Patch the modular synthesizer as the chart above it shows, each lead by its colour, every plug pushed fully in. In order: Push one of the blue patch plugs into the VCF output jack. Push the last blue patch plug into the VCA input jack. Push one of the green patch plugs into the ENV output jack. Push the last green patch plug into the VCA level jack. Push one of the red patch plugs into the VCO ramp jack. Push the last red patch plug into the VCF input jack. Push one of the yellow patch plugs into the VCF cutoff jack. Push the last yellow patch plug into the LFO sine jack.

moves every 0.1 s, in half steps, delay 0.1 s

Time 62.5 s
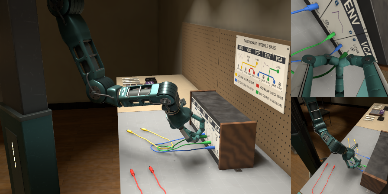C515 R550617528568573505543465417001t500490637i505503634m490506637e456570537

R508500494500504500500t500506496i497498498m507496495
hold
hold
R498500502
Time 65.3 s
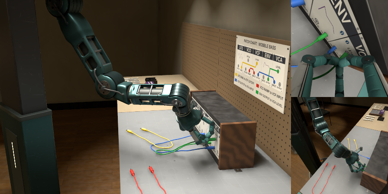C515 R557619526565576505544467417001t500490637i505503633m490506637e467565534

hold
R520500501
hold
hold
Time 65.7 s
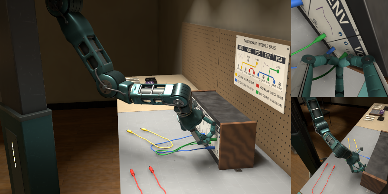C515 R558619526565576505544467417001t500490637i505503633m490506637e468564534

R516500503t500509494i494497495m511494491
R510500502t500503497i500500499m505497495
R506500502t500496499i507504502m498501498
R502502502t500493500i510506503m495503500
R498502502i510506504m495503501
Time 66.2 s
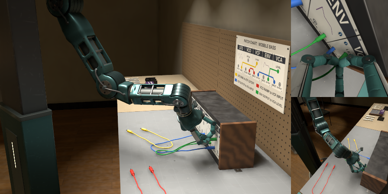C515 R558618526566575505544467417003t500489636i506503633m490506636e467565534

R492502500
R492498500i506503502
R492498500i504502502
R494500500i501500501
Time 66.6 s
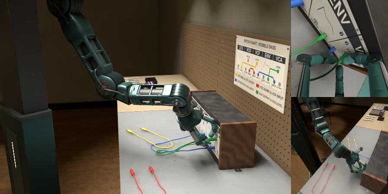C515 R557618527566575505544467417018t500483636i515509636m485509637e466566534

Ri499499500
hold
hold
R488494497494492496500t500495500i504502500m495503500
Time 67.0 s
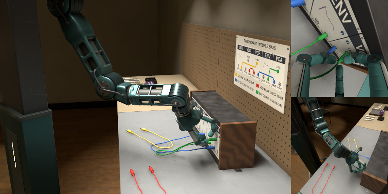C515 R556618526566575505544467417018t500483636i515509637m485509637e465566534

R476488493486484489500
R466486489481478485500
R459484484475472483500
R451484482469468483500
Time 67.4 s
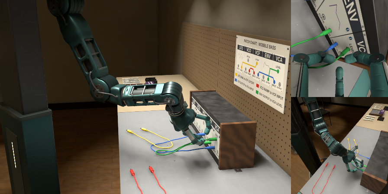C515 R551616525571570506551454427028t500478637i519511637m480511637e460569535

R445486478465464482500
R443492476465462486500
R443496472462460492500
R443500470464458498500
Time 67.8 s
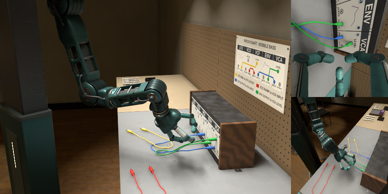C515 R539613520577563509561433458028t500478636i519511637m480511637e449573538

R443506470466458505500
R443514470468456509500
R445520468471454513500
R451528466477454519500
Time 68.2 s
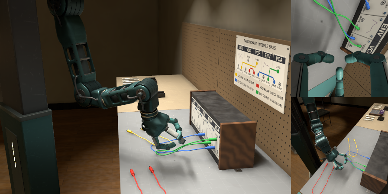C515 R526615513570569517571429497028t500478636i519511637m480511637e444574539

R459538466483454525500
R471548469493458530500
R479552469502460536500
R483546473510464540500
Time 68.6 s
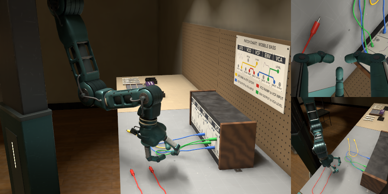C515 R518625506548582531578444528028t500478636i519511637m480511637e449572534

R483534481514466541500
R474520491516466541500
R466508499516466539500
R462504502509466530500
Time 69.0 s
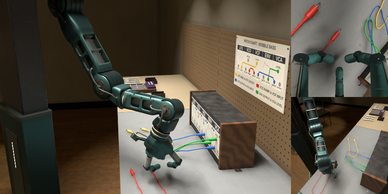C515 R512631503511587548582465544028t500478636i519511637m480511637e466562522

R464504506501466522500
R472508509495470512500
R482512507492478502500
R490510504494488500500
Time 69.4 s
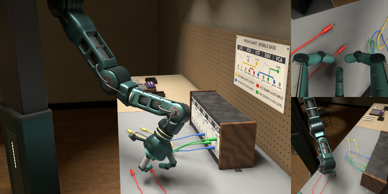C515 R505632504488587549574475563028t500478636i519511637m480511637e472558521

hold
hold
hold
R497508512
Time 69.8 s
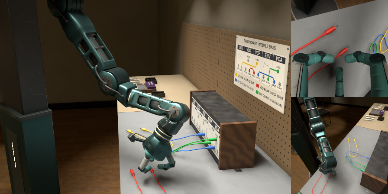C515 R504633504486587547572476566028t500478636i519511637m480512637e471560523

R495518524
R493524528500500498500
R495526524
R495524516
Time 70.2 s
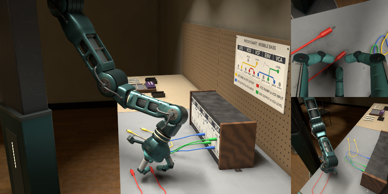C515 R503637509487588547572476566028t500478636i519511637m480511637e469561525

R498522510500502500500
R498516506
R500510502t500503500i497498500m503498500
R500506500t500505500i495497499m504498500
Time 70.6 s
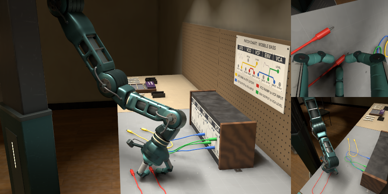C515 R502641511488588547572476565028t500478636i519511637m480511636e469562526

R500506498
R500508498t500501500i498499499m501499500
R500508498t500502498i496497497m504498497
Rt500505497i493496495m507496495
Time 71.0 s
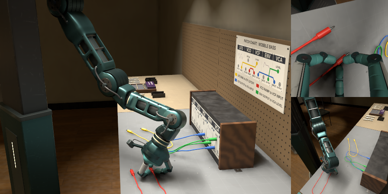C515 R502641510488588546572476565019t500482636i515509636m484509636e470561526

Ri492496495m508495495
Rt500504498m506496497
R500504500t500503499i496498499m504498499
Rt500503499
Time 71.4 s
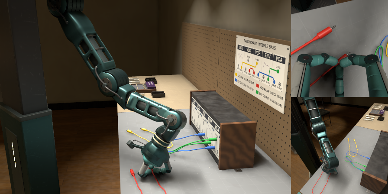C515 R502642510488588546572476565007t500486633i508505631m490506632e470561525

Rt500504499i498499501m504498499
Rt500505499i499499502
R498498500t500505498m505497498
R498492500
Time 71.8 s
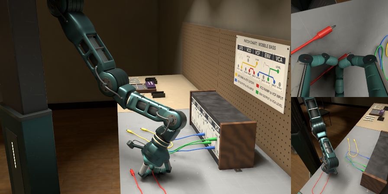C515 R503642510488588546572476565004t500487635i506503630m490506633e470561525

R500484500t500505498i500500503m505496497
R500478498t500503499i500500502m504498499
R500474498i499499501
R500474498t500503499i498499500m504498498
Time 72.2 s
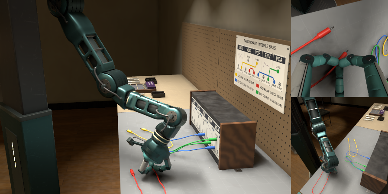C515 R502638510488588547572476565003t500489635i506503633m490505635e469562526

R500478498
R500484498t500504498m505497497
R500492500i498499499
hold
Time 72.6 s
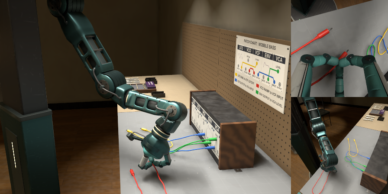C515 R503634509488588547572476565002t500489636i505503633m491505635e467563526

Rt500504498
hold
R500498500
R500488500e500490500
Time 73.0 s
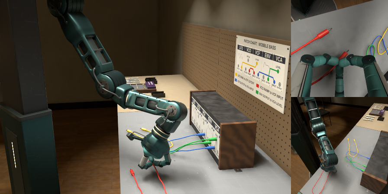C515 R503634509488588547572476565002t500489636i505503633m491505636e467563526

R500474500e500474500
R500460500e500462500
R498454500e498458500
R498456500e500458500
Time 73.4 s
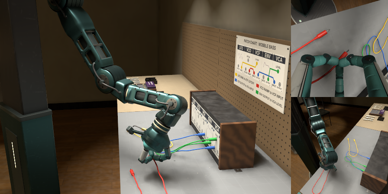C515 R503627509488588547572476565002t500489636i505503633m491505636e467558526

R500466500e502458498
R502482500e502474498
hold
R500500500
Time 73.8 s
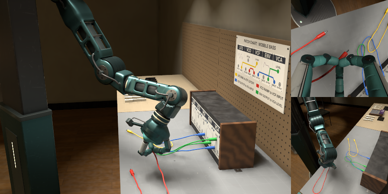C515 R503621509488588547572476565002t500489636i505503633m491505636e467550526

hold
hold
R508510508498508494500
R515518517495518486500
